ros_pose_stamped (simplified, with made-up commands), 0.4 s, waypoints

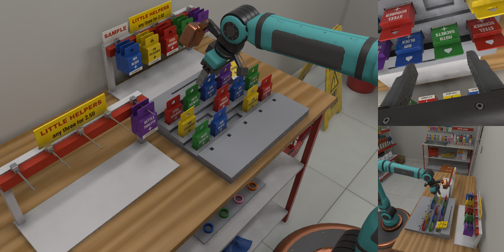R 628 -177 193, 39 -13 -91, 32 95 0, 69. Camera 313 716 854, 28 -68 -68, -91 -40 2
pose: {position: {x: 0.6277, y: -0.1769, z: 0.1928}, orientation: {x: 0.157, y: 0.965, z: -0.032, w: 0.209}}
gripper: {position: 0.0688}

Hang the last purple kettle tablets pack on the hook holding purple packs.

pose: {position: {x: 0.5969, y: -0.3348, z: 0.1487}, orientation: {x: 0.151, y: 0.965, z: -0.035, w: 0.213}}
